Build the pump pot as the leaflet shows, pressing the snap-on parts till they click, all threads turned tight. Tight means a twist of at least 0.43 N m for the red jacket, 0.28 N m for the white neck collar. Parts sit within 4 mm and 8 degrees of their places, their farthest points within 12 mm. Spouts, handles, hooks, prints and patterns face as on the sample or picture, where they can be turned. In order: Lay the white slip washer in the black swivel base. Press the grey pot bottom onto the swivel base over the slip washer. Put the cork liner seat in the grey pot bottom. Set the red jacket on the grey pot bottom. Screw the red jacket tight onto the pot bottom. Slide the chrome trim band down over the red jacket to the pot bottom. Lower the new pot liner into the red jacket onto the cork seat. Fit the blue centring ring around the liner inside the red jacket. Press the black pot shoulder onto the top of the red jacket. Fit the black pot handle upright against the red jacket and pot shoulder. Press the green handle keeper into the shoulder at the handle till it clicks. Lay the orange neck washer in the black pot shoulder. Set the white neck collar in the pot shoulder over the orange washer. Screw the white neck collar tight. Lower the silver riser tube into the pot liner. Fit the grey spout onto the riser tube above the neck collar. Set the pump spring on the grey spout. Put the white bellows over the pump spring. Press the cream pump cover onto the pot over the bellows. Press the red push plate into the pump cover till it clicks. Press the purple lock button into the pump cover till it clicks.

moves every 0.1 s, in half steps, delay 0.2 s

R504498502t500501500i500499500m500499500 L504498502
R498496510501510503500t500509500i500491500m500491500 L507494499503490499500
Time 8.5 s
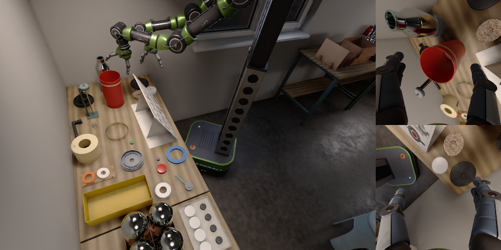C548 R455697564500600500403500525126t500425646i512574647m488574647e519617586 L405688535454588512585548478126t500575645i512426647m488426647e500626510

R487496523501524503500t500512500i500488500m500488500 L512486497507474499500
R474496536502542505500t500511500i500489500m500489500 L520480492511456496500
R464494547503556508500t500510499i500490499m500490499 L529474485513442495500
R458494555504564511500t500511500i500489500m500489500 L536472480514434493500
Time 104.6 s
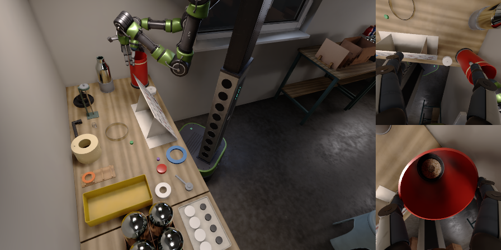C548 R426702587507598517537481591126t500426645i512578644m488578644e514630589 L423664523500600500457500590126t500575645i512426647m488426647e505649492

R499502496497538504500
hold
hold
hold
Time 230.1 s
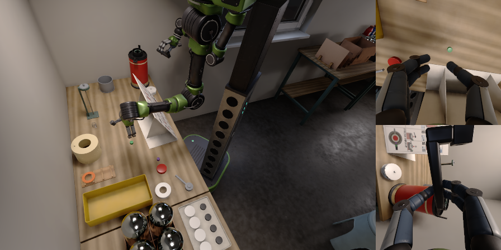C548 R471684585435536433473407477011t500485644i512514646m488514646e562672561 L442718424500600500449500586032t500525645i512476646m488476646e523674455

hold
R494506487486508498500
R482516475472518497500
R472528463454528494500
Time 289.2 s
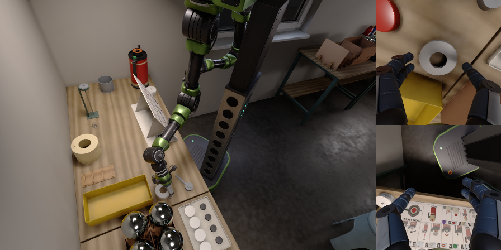C548 R523719528500600500564500423092t500445646i512554647m488554647e601668568 L493750361500600500569500428095t500557645i512444646m488444646e518674449

hold
hold
hold
Lt500496500i500505500m500505500
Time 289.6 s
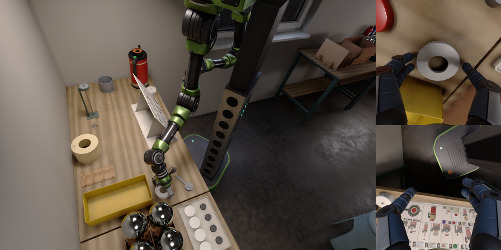C548 R523719528500600500564500423092t500445646i512554647m488554647e601668568 L493755361500600500569500428095t500557645i512444646m488444646e517674448

Lt500495500i500506500
Lt500495500m500505500
Lt500495500i500506500m500506500
Lt500495500i500506500m500505500
Lt500495500i500506500m500505500
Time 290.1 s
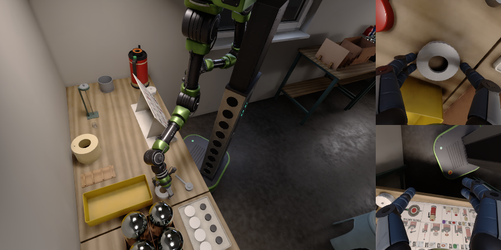C548 R523719528500600500564500423092t500445646i512554647m488554647e601668568 L493755361500600500569500428086t500552645i512449646m488449646e517674448

Lt500499500i500501500m500505500
Lm500505500
Lt500495500i500504500m500503500
Lt500485499i500511500m500509500
Lt500476497i500517499m500515499
Lt500475497i500519499m500518499
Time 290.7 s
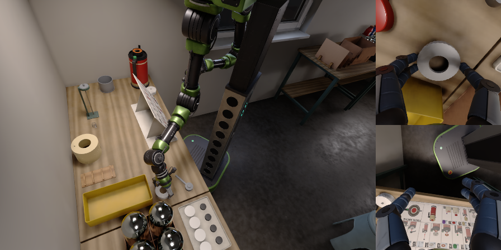C548 R523719528500600500564500423092t500445646i512554647m488554647e601668568 L493755361500600500569500428079t500550645i512453646m488454646e517674448

L502494502t500475497i500521498m500520498
L501470504
L498440510502502498500
L487414532503508496500
L474404559505514493500
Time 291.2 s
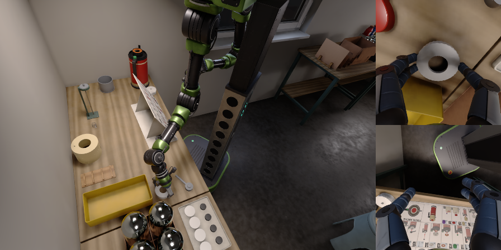C548 R523719528500600500564500423092t500445646i512554647m488554647e601668568 L493754361500600500569500428076t500547645i512453646m488454646e517674448

L454404582506518491500
L440410595508522491500
L420424600507524495500
L408436600507526497500
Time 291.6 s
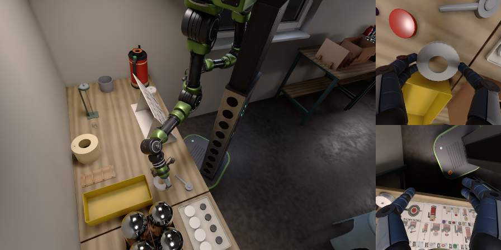C548 R523719528500600500564500423092t500445646i512554647m488554647e601668567 L490740369503600501565499424076t500547645i512453646m488454646e521674455

L400450601506526499500
L395458604504528501500
L397464609504530501500
L402466613504532503500
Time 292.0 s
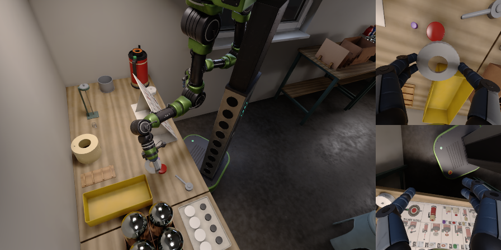C548 R523719528500600500564500423092t500445646i512554647m488554647e601668567 L476728385507600503554499416076t500547645i512453646m488454646e525674458

L407468618501532504500
L413468623501534506500
L418470628501534506500
L421470631501536506500
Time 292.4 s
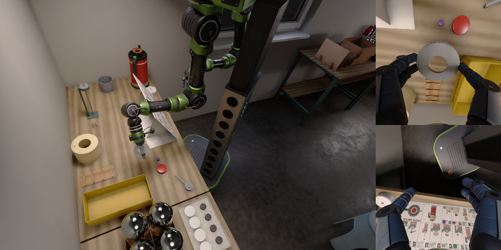C548 R522719528500600500564500423092t500445646i512554647m488554647e601668567 L461723400507600503540500408076t500547645i512453646m488454646e526674456

L425470632501536506500
L427468634501536504500
L431468634501536504500
L433468637501536504500
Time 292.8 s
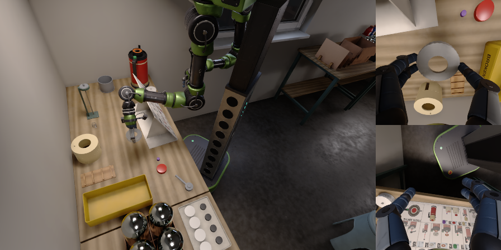C548 R523719528500600500564500423092t500445646i512554647m488554647e601668567 L446717424505600501519500402076t500547645i512453646m488454646e525674453

L437466637501538504500
L437466637503538505500
L440464638503538505500
L442464638503536505500
